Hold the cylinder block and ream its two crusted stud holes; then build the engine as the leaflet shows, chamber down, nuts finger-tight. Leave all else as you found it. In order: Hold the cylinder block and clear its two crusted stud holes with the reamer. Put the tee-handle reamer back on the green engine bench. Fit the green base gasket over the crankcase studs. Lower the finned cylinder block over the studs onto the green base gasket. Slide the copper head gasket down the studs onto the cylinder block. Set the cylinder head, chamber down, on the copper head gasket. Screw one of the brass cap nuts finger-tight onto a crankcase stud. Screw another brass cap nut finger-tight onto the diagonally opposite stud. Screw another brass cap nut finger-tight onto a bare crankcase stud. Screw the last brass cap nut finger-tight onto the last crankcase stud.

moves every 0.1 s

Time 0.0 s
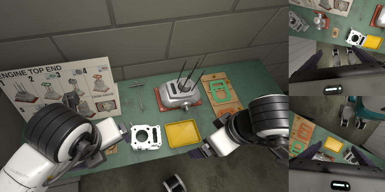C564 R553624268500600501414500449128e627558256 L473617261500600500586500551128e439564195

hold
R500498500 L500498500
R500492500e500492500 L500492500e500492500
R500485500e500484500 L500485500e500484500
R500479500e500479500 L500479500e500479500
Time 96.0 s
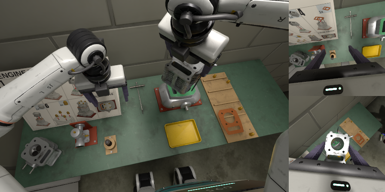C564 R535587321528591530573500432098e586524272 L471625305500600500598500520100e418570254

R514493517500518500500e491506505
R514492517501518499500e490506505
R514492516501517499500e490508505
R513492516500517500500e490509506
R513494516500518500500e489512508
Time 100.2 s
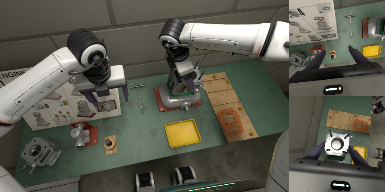C564 R548631336541591509520500402098e580548291 L471625305500600500598500520100e418570254

hold
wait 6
R499496499500500501500
R499496500500500502500
R499497500
R499500500
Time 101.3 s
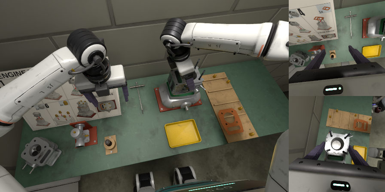C564 R548631336540591508520500402098e581548291 L472625305500600500598500520100e418570254

R499502500
R499503500
R499503500
R499497499
hold
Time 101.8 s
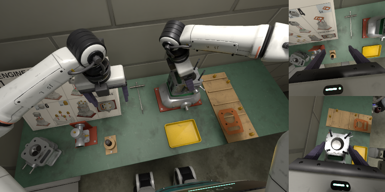C564 R548632336541591509520500402098e581548291 L471625305500600500598500520100e418570254

hold
hold
R499497500
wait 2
R499498500
R499500500
R499501500
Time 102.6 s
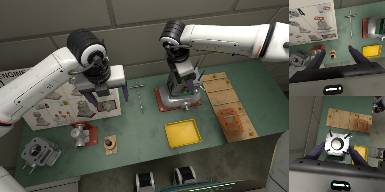C564 R548632336540591509520500402098e581548291 L471625305500600500598500520100e418570254

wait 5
R500500500
hold
R500500499
R499500498
R499499499
R498499500
hold
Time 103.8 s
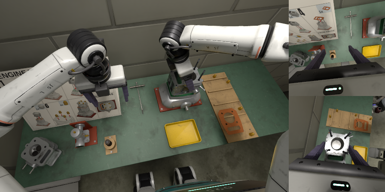C564 R548632336541591509520501402098e581548291 L472625305500600500598500520100e418570254

hold
R498500501
R498499502
R499499502
hold
R500500502
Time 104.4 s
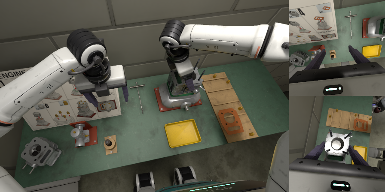C564 R548632336541591508520500402098e581549291 L471625305500600500598500520100e418570254

R500499501
hold
R501499500
R502500500
R501500499
R500500498
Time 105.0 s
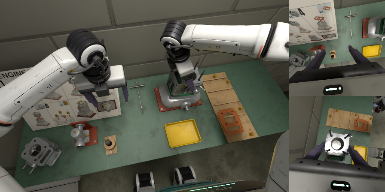C564 R548632336540591509520501402098e581548291 L471625305500600500598500520100e418570254

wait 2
R499499497
hold
R498500497
R497500497
hold
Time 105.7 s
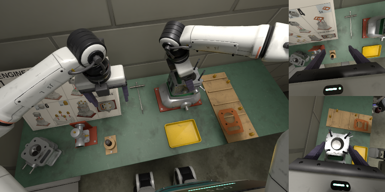C564 R548632336541591509520501402098e581548291 L472625305500600500598500520100e418570254

R496500498
R496500499
hold
R496500500
R496500501
R496499502
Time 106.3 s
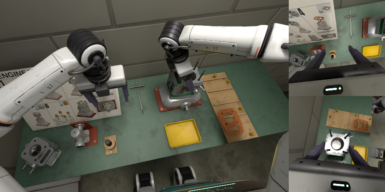C564 R548632336541591508520500402098e580549291 L472625305500600500598500520100e418570254

R497500502
hold
R498499502
R499500502
hold
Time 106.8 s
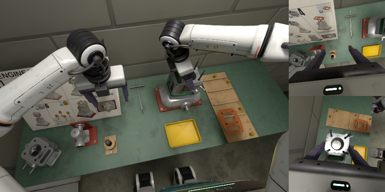C564 R548632336540591508520499402098e581549292 L471625305500600500598500520100e418570254

R499499501
R500499500
R500499499
R500500499
R500500498
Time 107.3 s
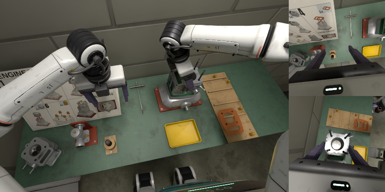C564 R548632336540591509520501402098e581548291 L471625305500600500598500520100e418570254

hold
R499500498
hold
R499500499
R498500499
hold
R499500499
R499500499500501501500
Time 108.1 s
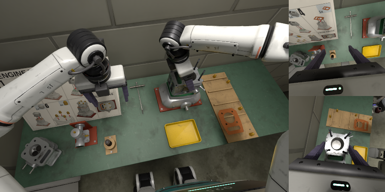C564 R548632336541591509520501402098e581548291 L471625305500600500598500520100e418570254

R499499499500503501500
R499500500500502501500
R499500500500499501500
R499500499500497501500
R499500500500497501500
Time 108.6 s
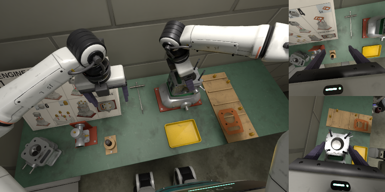C564 R548632336541591509521501402098e581548291 L471625305500600500598500520100e418570254

R500499500500499501500
R499499500500502501500
R499500499500504501500
R499500499500502501500
R500500499500499501500
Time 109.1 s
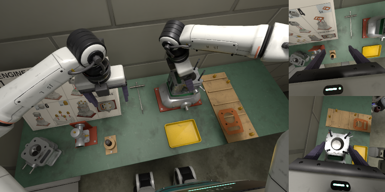C564 R548632336541591508519501402098e581549291 L471625305500600500598500520100e418570254

R499500499500497501500
R499499499500497501500
R499500499500500501500
R499500500500503501500
R498499499
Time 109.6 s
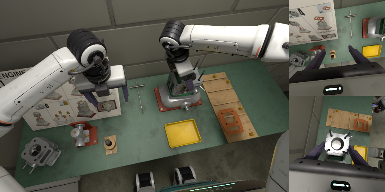C564 R548632336541591508519500402098e581549291 L471625305500600500598500520100e418570254

R498499500500500501500
R499500500500497501500
R499500500500497501500
R498500501500499501500
R499499501500502501500
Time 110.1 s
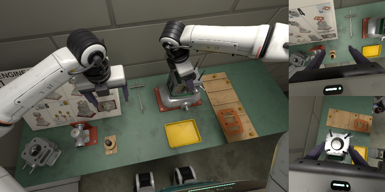C564 R548632336541591509521500402098e581549291 L472625305500600500598500520100e418570254

R499499501500503501500
hold
R500500500501498501500
R500500500501496501500
R500500500501498501500
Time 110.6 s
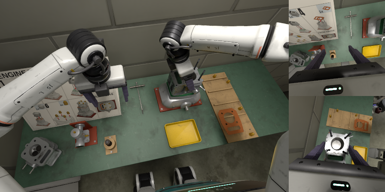C564 R548632336540591509521500402098e581548291 L471625305500600500598500520100e418570254

R500500500500502501500
R500499499500503501500
hold
R499500498500499501500
R498500498500497501500
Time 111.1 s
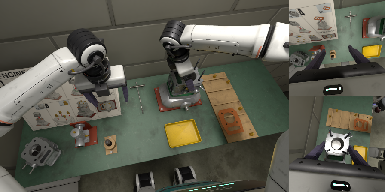C564 R548632336540591509520501402098e581548291 L471625305500600500598500520100e418570254

R498500499
R498500499500501501500
R497500499500503501500
R497499499500503501500
R497500500500501501500
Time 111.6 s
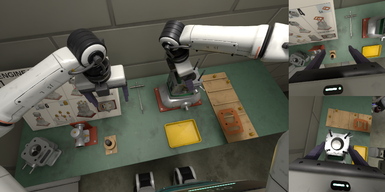C564 R548632336541591508519501402098e581549291 L472625305500600500598500520100e418570254

R498500501500500501500
hold
R497499501500498501500
R498500502500497501500
R499499502
R499500502501501501500
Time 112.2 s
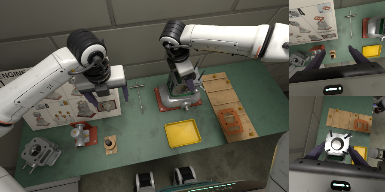C564 R548632336540591508521500402098e581549292 L471625305500600500598500520100e418570254

R499499501501503501500
hold
R500500500501499501500
R500500500501497501500
R501499499501497501500
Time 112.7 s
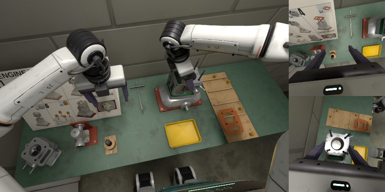C564 R548632336540591509521500402098e581549292 L471625305500600500598500520100e418570254

R501500499501500500500
R500500499500503500500
R500500498500503500500
R500499497500500501500
R500500497500497501500
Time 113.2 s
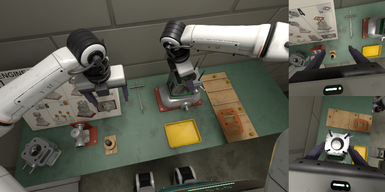C564 R548632336540591509520501402098e581548291 L471625305500600500598500520100e418570254

R498500497
hold
R498500496500502500500
R497500496500503501500
hold
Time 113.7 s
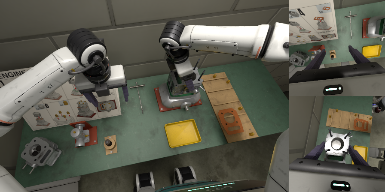C564 R548632336541591509519501402098e581548291 L471625305500600500598500520100e418570254

R496500497499500501500
hold
R496500498
R496500498499498501500
R496500499
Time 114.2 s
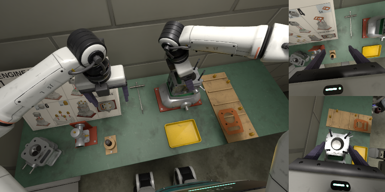C564 R548632336541591509520501402098e580549291 L472625305500600500598500520100e418570254

R496500500
R497500499500501502500
R497500499500503502500
R497500500500502502500
R497500500500499502500
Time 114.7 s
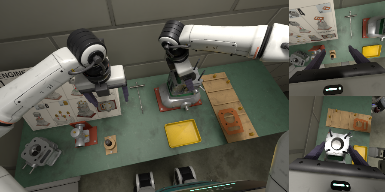C564 R548632336541591508519500402098e580549292 L471625305500600500598500520100e418570254

R498500499500497501500
R498499500500497501500
R497500500
R498500499500502501500
R498499499500503501500
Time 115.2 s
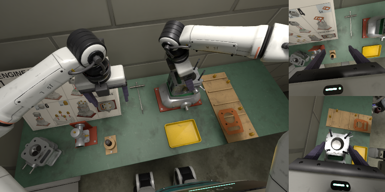C564 R548632336541591508519500402098e580549292 L471625305500600500598500520100e418570254

hold
R498500500500499501500
R498500499500497501500
hold
R499500499500500501500
